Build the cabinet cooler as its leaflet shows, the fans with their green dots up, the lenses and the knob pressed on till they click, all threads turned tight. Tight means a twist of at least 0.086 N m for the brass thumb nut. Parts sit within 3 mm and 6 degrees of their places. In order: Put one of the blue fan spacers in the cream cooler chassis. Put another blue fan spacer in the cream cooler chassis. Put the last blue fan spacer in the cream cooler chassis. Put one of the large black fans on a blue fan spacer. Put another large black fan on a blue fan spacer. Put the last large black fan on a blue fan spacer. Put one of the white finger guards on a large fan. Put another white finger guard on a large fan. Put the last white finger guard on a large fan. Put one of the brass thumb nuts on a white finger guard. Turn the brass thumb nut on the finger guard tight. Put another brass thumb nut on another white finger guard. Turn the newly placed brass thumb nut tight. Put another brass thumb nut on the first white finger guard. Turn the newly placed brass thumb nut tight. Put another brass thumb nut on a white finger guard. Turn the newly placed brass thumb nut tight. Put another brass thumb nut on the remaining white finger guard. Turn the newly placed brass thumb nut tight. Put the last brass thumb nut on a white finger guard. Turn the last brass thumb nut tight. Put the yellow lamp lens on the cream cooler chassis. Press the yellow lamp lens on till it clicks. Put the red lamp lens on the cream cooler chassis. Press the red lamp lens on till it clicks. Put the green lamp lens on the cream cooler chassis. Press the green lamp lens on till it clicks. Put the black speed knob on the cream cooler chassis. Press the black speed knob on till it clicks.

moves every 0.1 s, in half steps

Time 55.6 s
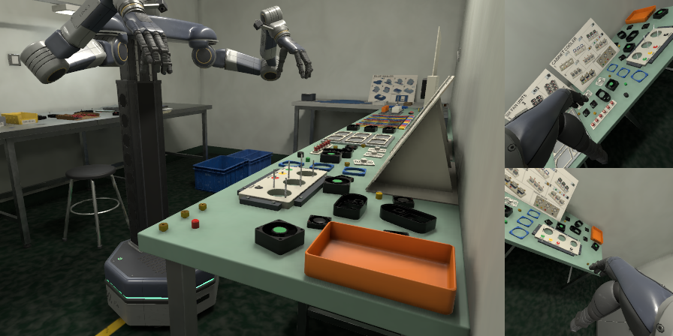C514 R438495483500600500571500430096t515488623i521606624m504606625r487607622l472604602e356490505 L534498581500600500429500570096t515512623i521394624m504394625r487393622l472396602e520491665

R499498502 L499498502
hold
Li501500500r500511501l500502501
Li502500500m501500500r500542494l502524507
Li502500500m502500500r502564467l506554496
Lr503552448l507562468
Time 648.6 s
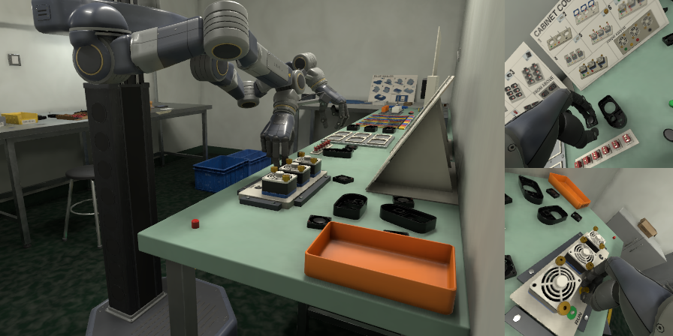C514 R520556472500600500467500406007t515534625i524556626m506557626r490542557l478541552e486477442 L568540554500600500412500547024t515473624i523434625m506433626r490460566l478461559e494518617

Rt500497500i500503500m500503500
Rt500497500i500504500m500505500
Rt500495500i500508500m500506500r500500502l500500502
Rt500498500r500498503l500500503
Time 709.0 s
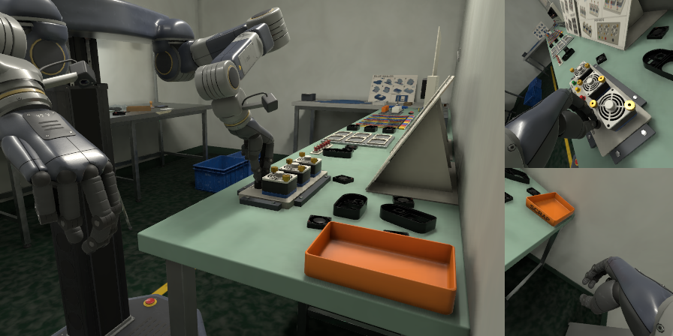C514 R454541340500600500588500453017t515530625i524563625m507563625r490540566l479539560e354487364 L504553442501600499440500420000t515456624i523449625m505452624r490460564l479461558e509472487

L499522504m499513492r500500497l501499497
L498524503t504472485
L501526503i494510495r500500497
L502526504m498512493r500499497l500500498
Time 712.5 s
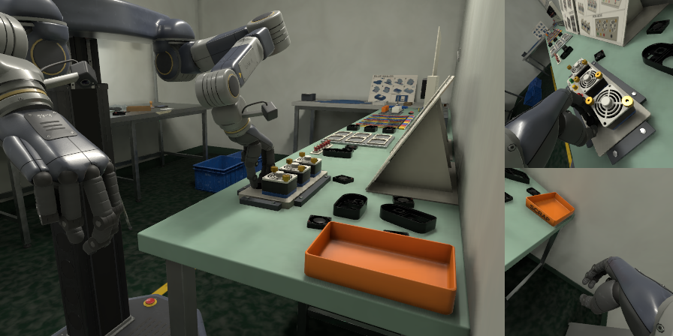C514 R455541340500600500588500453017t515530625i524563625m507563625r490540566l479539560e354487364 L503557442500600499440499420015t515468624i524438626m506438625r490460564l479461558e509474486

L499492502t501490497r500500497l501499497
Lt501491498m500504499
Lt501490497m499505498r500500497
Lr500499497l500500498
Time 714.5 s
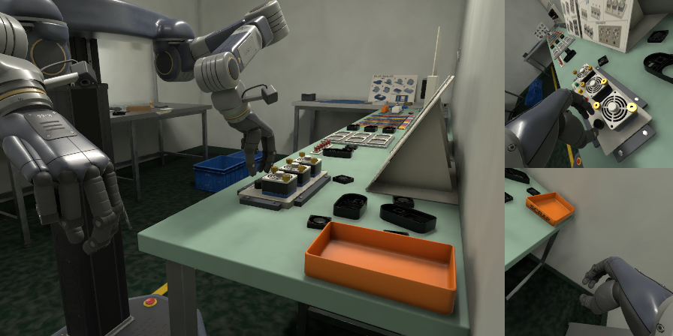C514 R455541340500600500588500453017t515530625i524563625m507563625r490540566l479539560e354487364 L503549442500600499440500420025t515473624i523433625m506433626r490460566l478460559e508468487

L499498502t500503500i500498500m501497499l501501501e482470488
L501480503500508500500t500511500i500489500m500489499e486468500
L500458507500518500500t500519500i500481500m500481500e498474518
L500452524500526500500t500520500i500481500m500481500e514486541
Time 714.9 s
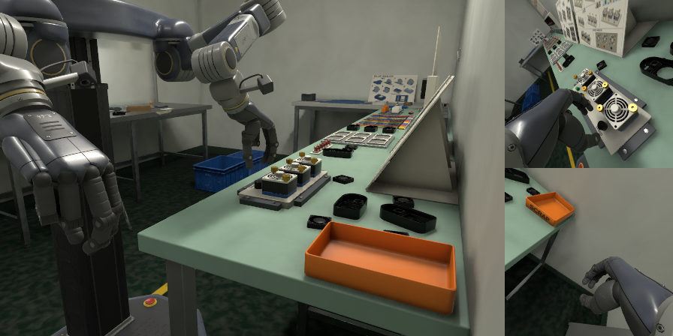C514 R455541339500600500588500453017t515530625i524563625m507563625r490540566l479539560e354487364 L503543443500600499433500426052t515486625i523419625m506420625r490460566l479461560e506461488

L501456544500530500500e524496560
L501464559500534500500e530506576
L501470566500534500500m500498500e530512583
L501474570500534500500e527520588
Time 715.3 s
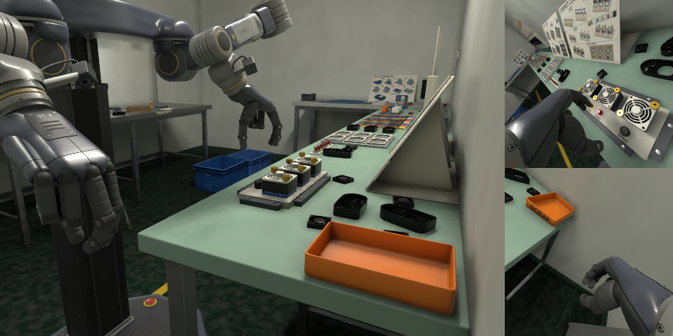C514 R455540340500600500588500453017t515530625i524563625m507563625r490540566l479539560e354487364 L504536456500600499416500445070t514496624i523411625m507411625r490460566l479461560e512461505

L501476570500534500500e522528592
L501478570500534500500e515534595
L501480570500534500500e509538600
L502488562500530500500e503542592
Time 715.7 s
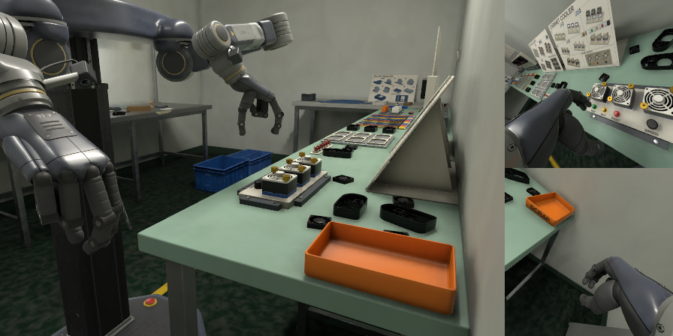C514 R455540340500600500588500453017t515530625i524563625m507563625r490540566l479539560e354487364 L504531471500600499405500469070t514496624i523411625m507411625r490460566l479461560e516468527

L501496549501524498500e501544570
L500502529501514498500e499530540
hold
hold
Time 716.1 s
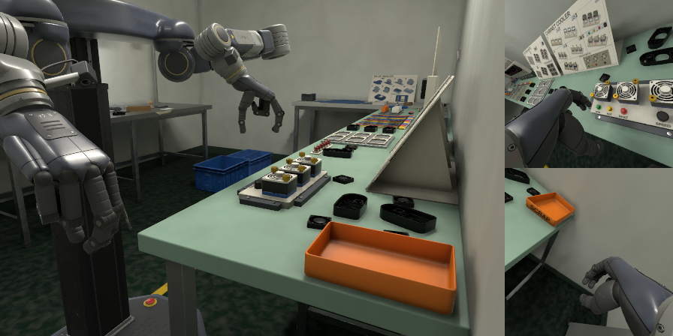C514 R455541340500600500588500453017t515530625i524563625m507563625r490540566l479539560e354487364 L504531476500600499403500478070t514496624i523411625m507411625r490460566l479461560e515474537

L500500500502500501500
L499500502
hold
Rt500498500i500502500m500502500
Rt500490500i500511500m500510500
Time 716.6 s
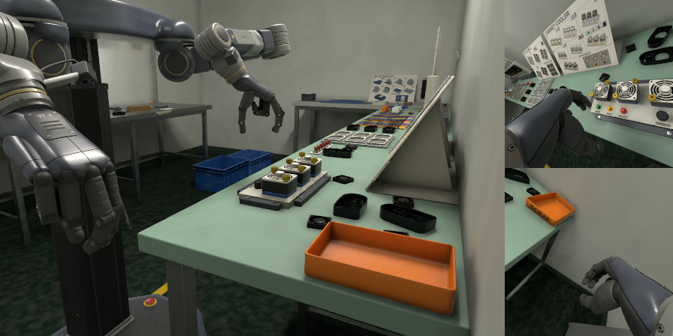C514 R455541340500600500588500453018t515530625i524563625m507564625r490540566l479539560e354487364 L504531476500600500403500478070t514496624i523411625m507411625r490460566l479461560e515474537

Rt500482500i500519500m500518500
Rt500481500i500519500m500518500
hold
hold
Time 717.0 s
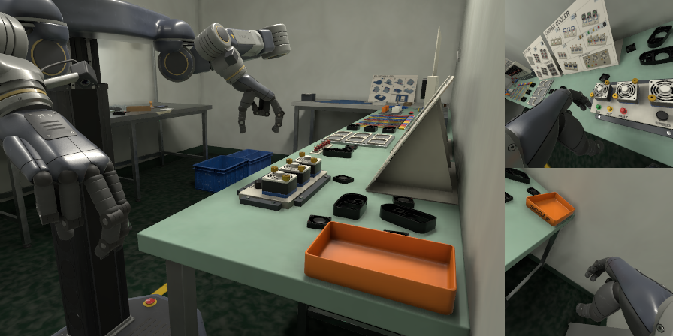C514 R455541340500600500588500453057t514511625i524583625m507583626r490540566l479539560e354487364 L504531476500600500403500478070t514496624i523411625m507411625r490460566l479461560e515474537

hold
hold
hold
hold
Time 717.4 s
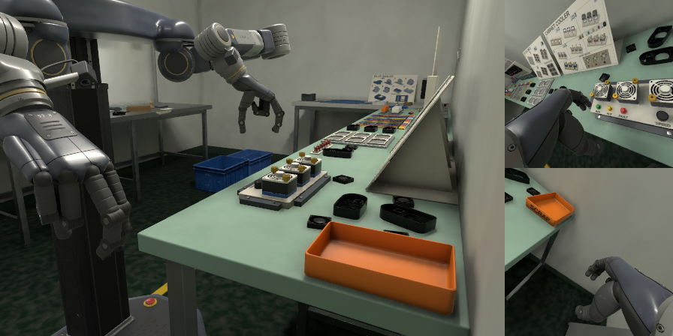C514 R455541340500600500588500453060t514509625i524584625m507584625r490540566l479539560e354487364 L504531476500600500403500478070t514496624i523411625m507411625r490460566l479461560e515474537

hold
hold
hold
hold
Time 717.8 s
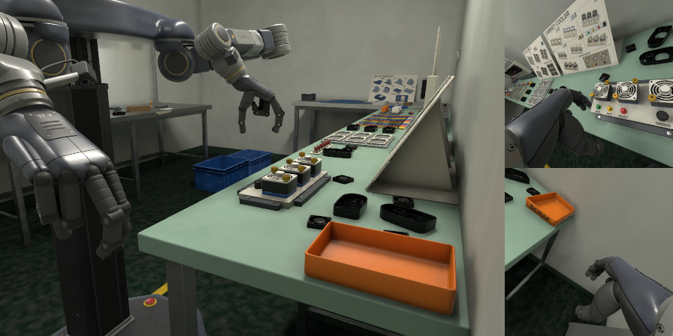C514 R455541340500600500588500453060t514509625i524584625m507584625r490540566l479539560e354487364 L504531476500600500403500478070t514496624i523411625m507411625r490460566l479461560e515474537

done
